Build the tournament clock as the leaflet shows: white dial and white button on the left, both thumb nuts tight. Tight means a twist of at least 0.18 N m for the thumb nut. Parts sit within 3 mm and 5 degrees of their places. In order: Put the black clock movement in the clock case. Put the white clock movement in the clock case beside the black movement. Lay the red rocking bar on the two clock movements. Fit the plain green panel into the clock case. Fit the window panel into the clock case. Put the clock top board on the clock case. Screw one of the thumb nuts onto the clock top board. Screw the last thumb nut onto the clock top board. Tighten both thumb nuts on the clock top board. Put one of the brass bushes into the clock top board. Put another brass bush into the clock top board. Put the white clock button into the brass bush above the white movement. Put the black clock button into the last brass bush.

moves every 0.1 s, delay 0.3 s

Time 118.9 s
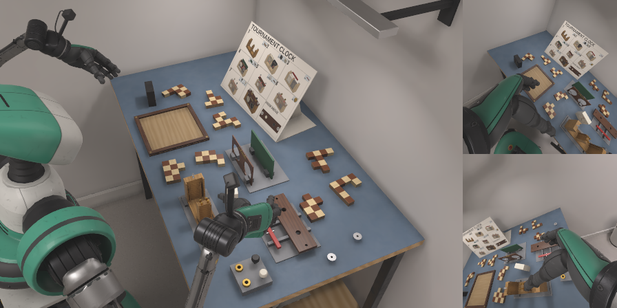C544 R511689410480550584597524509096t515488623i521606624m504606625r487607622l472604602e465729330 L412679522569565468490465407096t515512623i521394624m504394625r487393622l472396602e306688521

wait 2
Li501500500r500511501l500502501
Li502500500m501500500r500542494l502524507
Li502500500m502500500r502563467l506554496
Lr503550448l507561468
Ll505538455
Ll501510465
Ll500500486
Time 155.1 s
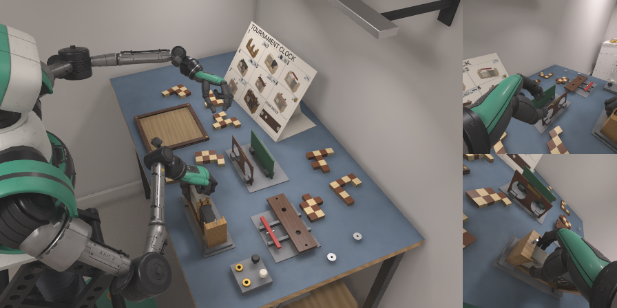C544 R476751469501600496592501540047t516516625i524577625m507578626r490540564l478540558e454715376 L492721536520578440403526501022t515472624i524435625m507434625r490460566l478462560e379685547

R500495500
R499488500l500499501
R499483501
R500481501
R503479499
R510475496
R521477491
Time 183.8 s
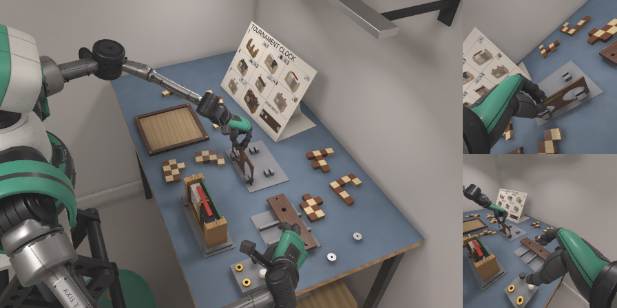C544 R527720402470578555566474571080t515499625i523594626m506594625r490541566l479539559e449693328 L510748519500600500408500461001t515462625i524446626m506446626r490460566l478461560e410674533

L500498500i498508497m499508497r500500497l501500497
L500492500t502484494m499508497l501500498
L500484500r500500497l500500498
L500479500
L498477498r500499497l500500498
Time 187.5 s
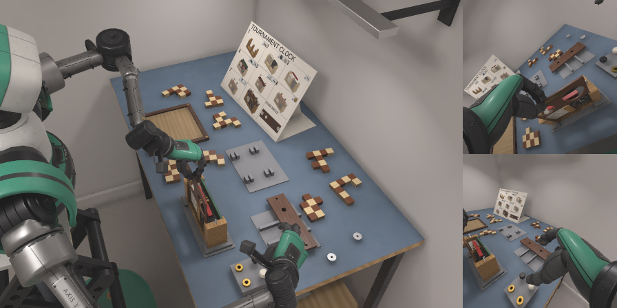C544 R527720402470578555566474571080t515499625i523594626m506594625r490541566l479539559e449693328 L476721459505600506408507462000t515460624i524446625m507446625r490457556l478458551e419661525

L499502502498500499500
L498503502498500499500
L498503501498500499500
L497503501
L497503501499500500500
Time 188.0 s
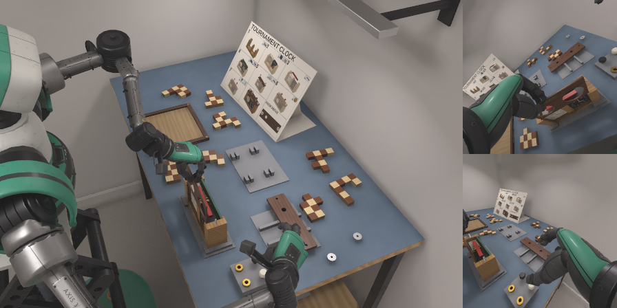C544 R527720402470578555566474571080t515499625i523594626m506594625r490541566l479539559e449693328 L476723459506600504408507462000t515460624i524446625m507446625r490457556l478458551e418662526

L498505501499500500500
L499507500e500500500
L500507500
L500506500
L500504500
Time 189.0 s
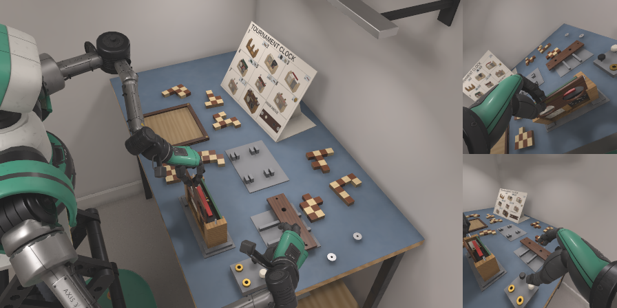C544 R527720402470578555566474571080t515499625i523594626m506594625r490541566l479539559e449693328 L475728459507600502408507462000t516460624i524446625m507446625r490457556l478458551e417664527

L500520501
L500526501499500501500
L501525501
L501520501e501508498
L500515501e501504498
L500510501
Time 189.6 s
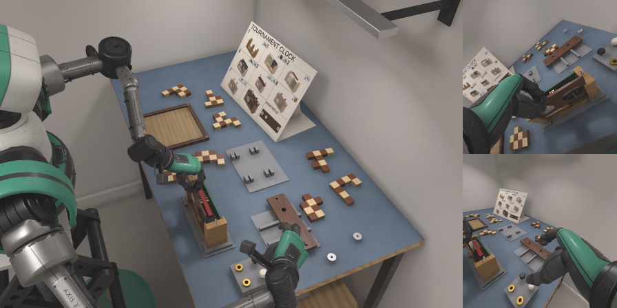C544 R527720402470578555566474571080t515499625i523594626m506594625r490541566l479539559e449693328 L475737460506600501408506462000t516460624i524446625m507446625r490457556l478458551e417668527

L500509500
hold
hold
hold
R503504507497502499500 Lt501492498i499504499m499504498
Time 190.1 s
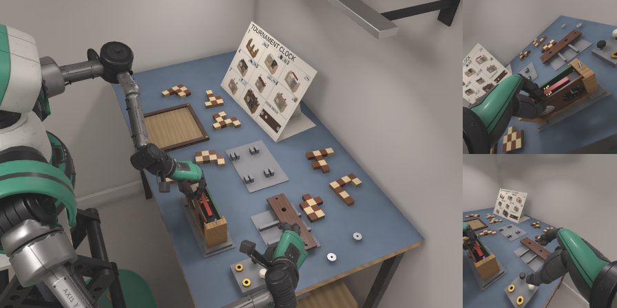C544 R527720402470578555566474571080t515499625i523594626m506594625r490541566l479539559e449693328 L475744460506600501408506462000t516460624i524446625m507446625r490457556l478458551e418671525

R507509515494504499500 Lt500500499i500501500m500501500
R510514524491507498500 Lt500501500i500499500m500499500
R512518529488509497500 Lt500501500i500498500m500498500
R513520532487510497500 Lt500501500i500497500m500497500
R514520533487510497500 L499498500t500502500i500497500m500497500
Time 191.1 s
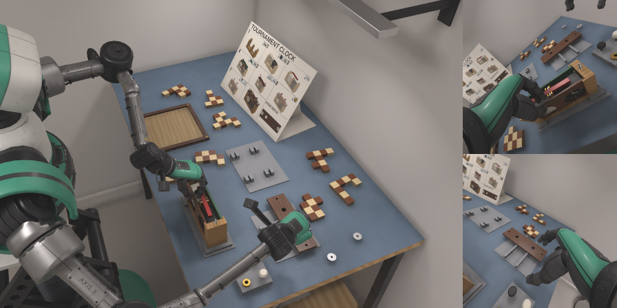C544 R537734423485593535579490561080t515499625i523594626m506594625r490541566l479539559e457695339 L475741460506600501408506462011t515466624i524441626m507441625r490458558l478459552e418671526

R515521535486510496500 L509481545490508495500r500500504e453488539
R514520534486510496500 L511486552488509494500e444493539
R512518531488509496500 L512489554488510494500r500500502l500500502e445496531
R509514523490507497500 L512491554488510494500e448497524
R507510515493505498500 L512492553488510494500e457497516
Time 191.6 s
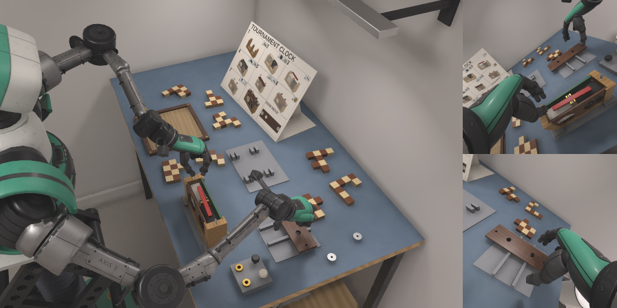C544 R545746440495599513589498546080t515499625i523594626m506594625r490541566l479539559e465698359 L479729475511599489405507470014t515468624i524439626m507439625r490460564l479461557e404664539

R504505507497503498500 L511494549489509494500e468495510
L511494544490508494500e480496505
L510494541491507495500e486502503
L510495540492507495500e489512502
L510496538492507495500e492522501
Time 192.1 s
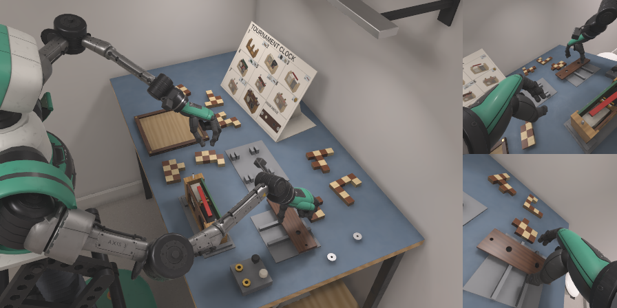C544 R549751449500600500593500538080t515499625i523594626m506594625r490541566l479539559e468697377 L485725501517593466402513486014t515468624i524439626m507439625r490460566l478461559e380662550

L511495540491508495500e497530498
L512494545490509494500
L510494542490508494500
L508496532492506495500
L505497519496504497500
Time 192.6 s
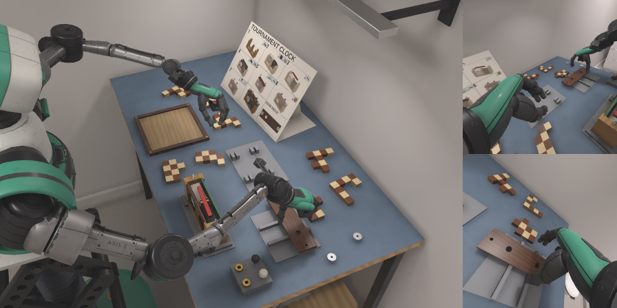C544 R549751449500600500593500538080t515499625i523594626m506594625r490541566l479539559e468697377 L491722523519584450402520496014t515468624i524439626m507439625r490460566l478461559e375670551

L502498507
hold
L499500500500500500500
L499500500
hold
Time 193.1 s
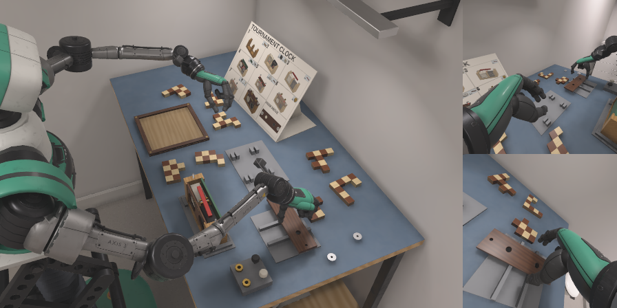C544 R549751449500600500593500538080t515499625i523594626m506594625r490541566l479539559e468697377 L493720535519578440403525502014t515468624i524439626m507439625r490460566l478461559e381678548

hold
R499510502499500500500
R499520503
R499524503
R499522502
R499519500
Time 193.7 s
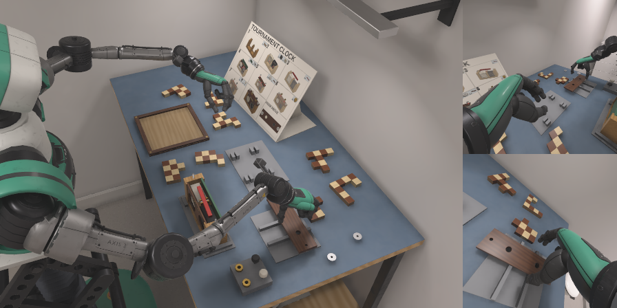C544 R549753449500600500593500538080t515499625i523594626m506594625r490541566l479539559e468697378 L493720535519578440403525502014t515468624i524439626m507439625r490460566l478461559e381678548

R499514500
R500507499
hold
hold
hold
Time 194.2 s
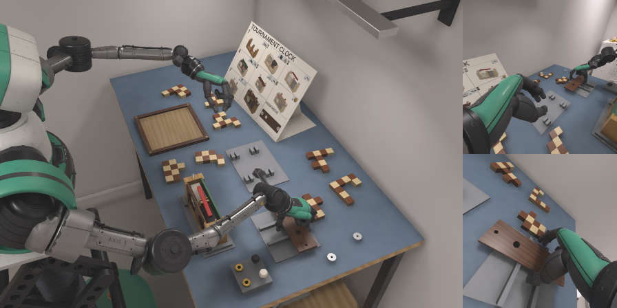C544 R549764450500600500592500538080t515499625i523594626m506594625r490541566l479539559e466700382 L493720535519578440403525502014t515468624i524439626m507439625r490460566l478461559e381678548

Rt500504500i500497500m500495500
hold
Rt500504500i500497500m500495500
Rt500504500i500497500m500495500
Rt500504500i500497500m500495500
Rt500504500i500497500m500495500
Rt500504500i500497500m500495500
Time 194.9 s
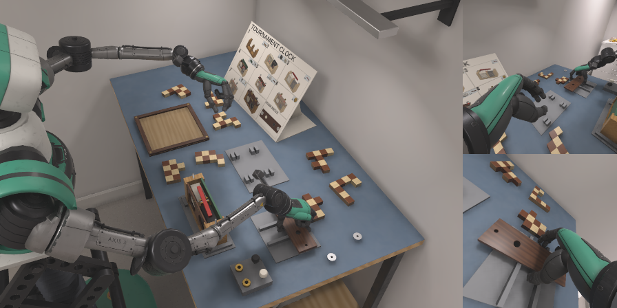C544 R549764450500600500593500538073t515503625i523591626m506589625r490541566l479539559e466700382 L493720535519578440403525502014t515468624i524439626m507439625r490460566l478461559e381678548

Rt500504500i500497500m500495500
Rt500504500i500497500m500495500
Rt500499500i500497500m500499500
Ri500497500
Ri500496500
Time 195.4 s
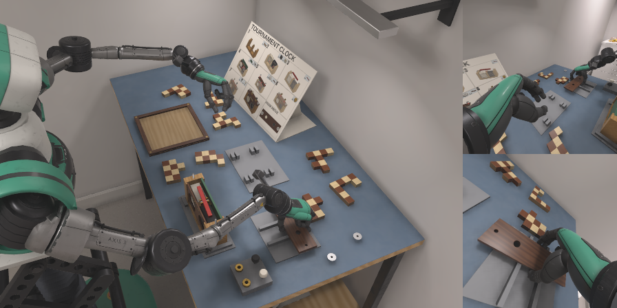C544 R549764450500600500593500538061t515508625i523586626m506582626r490541566l479539559e466700382 L493720535519578440403525502014t515468624i524439626m507439625r490460566l478461559e381678548

Ri500496500
Ri500496500
Ri500495500
Rt500503500i500499500m500498500
Rt500510500i500497499m500495499r500500499l500500499
Rt501517499i500494499m500492498r500500497l500500497
Rt501518499i500492499m500492498
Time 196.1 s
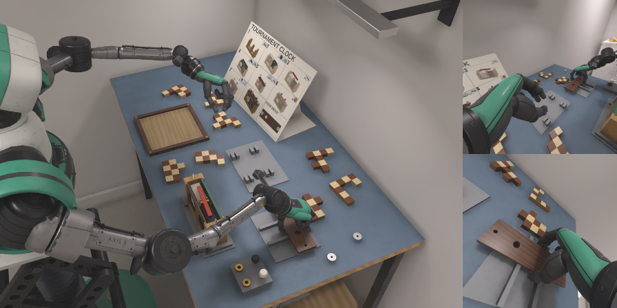C544 R549764450500600500593500538059t515507624i523579626m506581626r490541566l479539559e466700382 L493720535519578440403525502014t515468624i524439626m507439625r490460566l478461559e381678548

Rt501519498i499491499m500491498r500500497l501500497
Ri499490499m499490498r500500497l501501498
Rl501501498
Rr500500497l500500498
R500495500
R500486500r500501497l500500498
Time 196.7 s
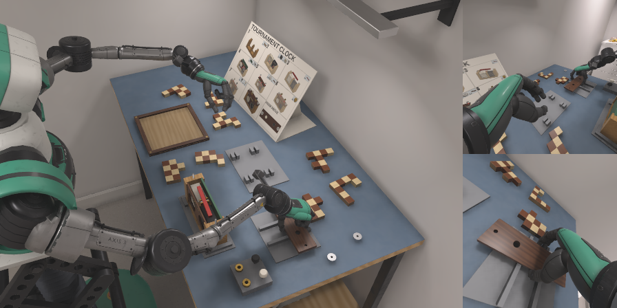C544 R549764450500600500593500538055t515509625i524579625m506579625r490541561l479540555e466700382 L493720535519578440403525502014t515468624i524439626m507439625r490460566l478461559e381678548

R494478501
R483472503
R471471504m500491498r500501498l500501499
R461473505500499501500
R455475506e497502476
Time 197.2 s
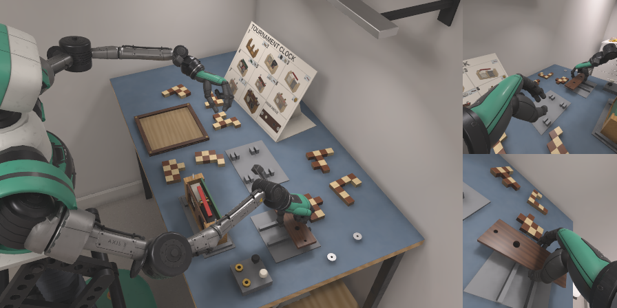C544 R547758451500600500593500538055t515509624i523579625m506579625r490541558l479540552e467700380 L493720535519578440403525502014t515468624i524439626m507439625r490460566l478461559e381678548

R453477505e498500480
R454476504r499501499l500501499
R454476504
R454476504499500501500
R454475503
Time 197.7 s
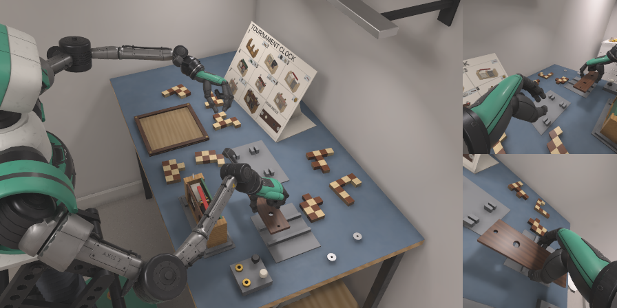C544 R525744453501600500592499538055t515509624i523579625m506579625r490542556l478541551e465701367 L493720535519578440403525502014t515468624i524439626m507439625r490460566l478461559e381678548

R453478502
R451483501
R452490501e498503498
R456497500
R467505500
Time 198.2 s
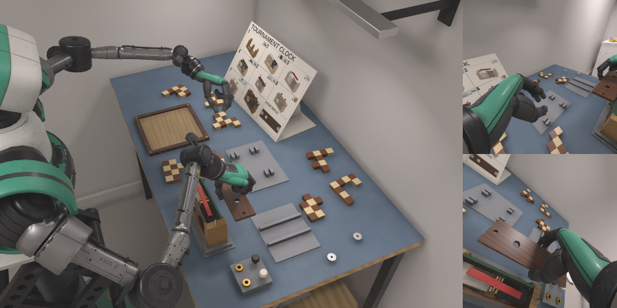C544 R500732454501600500592499538055t515509624i523579625m506579625r490543555l478542550e463702362 L493720535519578440403525502014t515468624i524439626m507439625r490460566l478461559e381678548

R482514500
R494514500
R500508500
hold
hold
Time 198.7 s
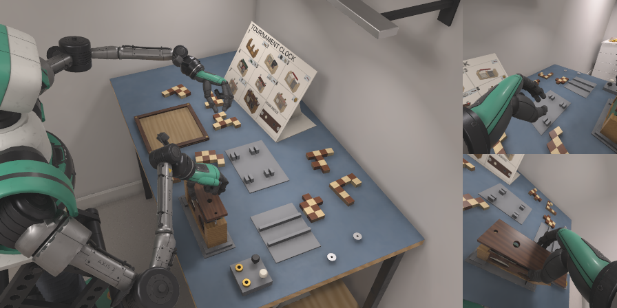C544 R484734454500600499592500538055t515509624i523579625m506579625r490543555l478542550e461705361 L493720535519578440403525502014t515468624i524439626m507439625r490460566l478461559e381678548

R499499500
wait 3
R499503500501499500500
R498506501502499500500
R498507500
R499505500501500500500
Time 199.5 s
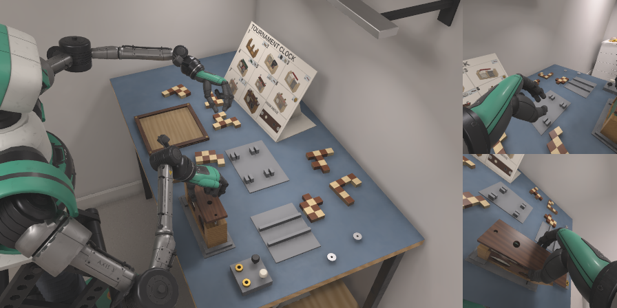C544 R484735454500600500592500538055t515509624i523579625m506579625r490543555l478542550e460706360 L493720535519578440403525502014t515468624i524439626m507439625r490460566l478461559e381678548

R500505500
R500504500
R500502500
hold
hold
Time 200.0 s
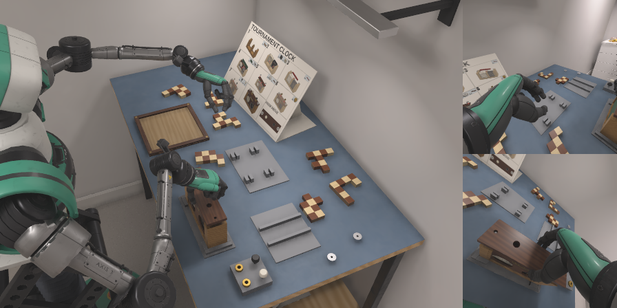C544 R483738454500600501592500539055t515509624i523579625m506579625r490543555l478542550e459707359 L493720535519578440403525502014t515468624i524439626m507439625r490460566l478461559e381678548

hold
hold
R500503500
R500506499
R500508499
R500507499
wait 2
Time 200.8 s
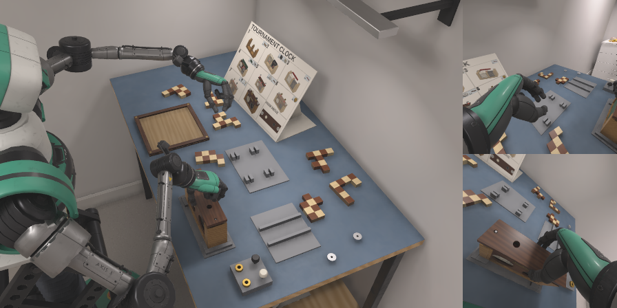C544 R483740454500600501592500539055t515509624i523579625m506579625r490543555l478542550e458707359 L493720535519578440403525502014t515468624i524439626m507439625r490460566l478461559e381678548

R501500500
hold
R500500500t500514499i499493499m500493499
Rt500505500i500498500m500498500
Rt500499500i500501500m500501500
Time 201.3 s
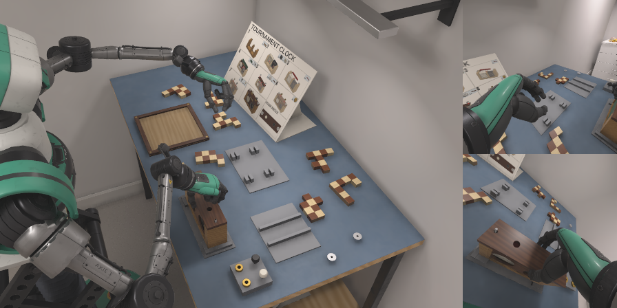C544 R483742454500600501592500539055t515509624i523579625m506579625r490543555l478542550e458708358 L493720535519578440403525502014t515468624i524439626m507439625r490460566l478461559e381678548

Rt500499500i500501500m500501500
Rt500498500i500502500m500502500
Rt500498500i500502500m500502500
Rt500495500i500507500m500507500r500499502l500499501
Rt500495500i500509500m500509500l501497503
Rt500498500m500507500r500500505l500499504
Ri500503500r500499504l501499503
Rr500499506l501500505
Rr500499505
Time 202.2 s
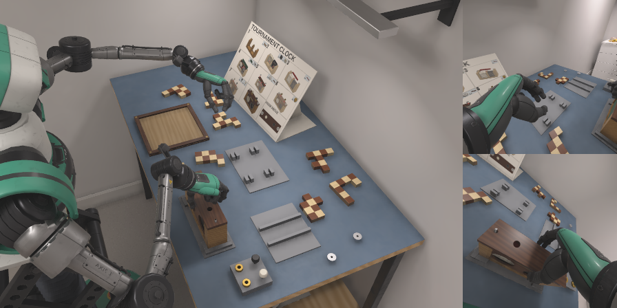C544 R483742454500600502592500539069t515503624i523587626m506587626r490542557l478540552e458708358 L493720535519578440403525502014t515468624i524439626m507439625r490460566l478461559e381678548

R500499500r500499504l500500504
Rr500500502
R500498500r500500501
R500494500
R500488500
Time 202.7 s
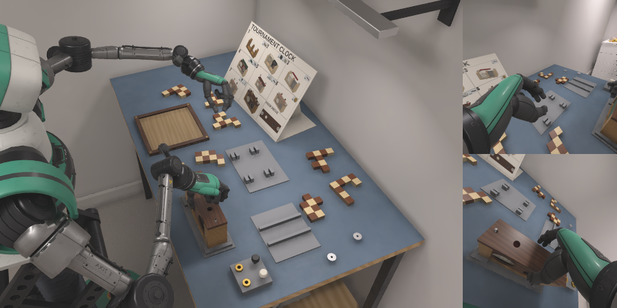C544 R483742454500600501592500539073t515503624i523590626m506590625r490541565l479539558e458708358 L493720535519578440403525502014t515468624i524439626m507439625r490460566l478461559e381678548

R500483500
R499481500
R499483500
R500486500500500501500e505494501
R500492500
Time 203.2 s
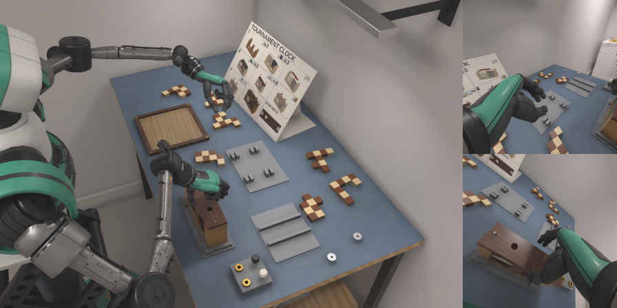C544 R484737454500600502592500539073t515503624i523590626m506590625r490541566l478539559e459707359 L493720535519578440403525502014t515468624i524439626m507439625r490460566l478461559e381678548

hold
hold
hold
R500499500 B501497504
B505487516
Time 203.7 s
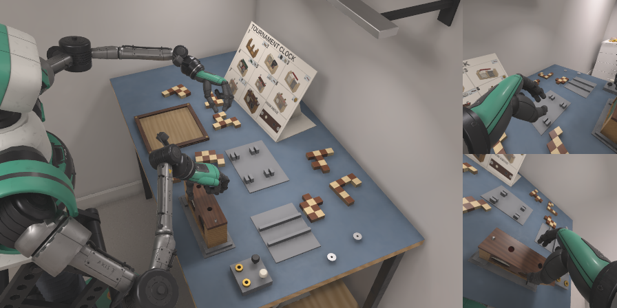C544 R483732454499600502592500539073t515503624i523590626m506590625r490541566l478539559e461705360 L493720535519578440403525502014t515468624i524439626m507439625r490460566l478461559e381678548

B510473533
R503501497501500500500 B515460549
B519451560
B521447565
B521448565
B519453560
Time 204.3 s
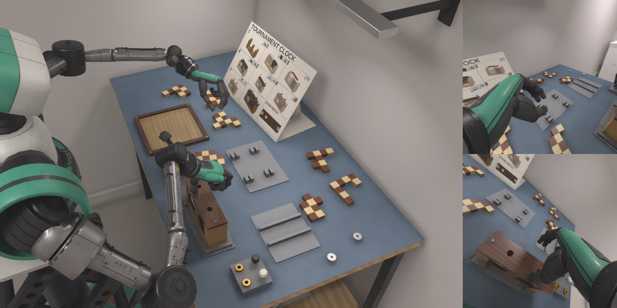C544 R487731456499600501588500547073t515503624i523590626m506590625r490541566l478539559e474705360 L490720538525578442404526493014t515468624i524439626m507439625r490460566l478461559e377678540

B515462549
B510474533
B504487515
hold
hold
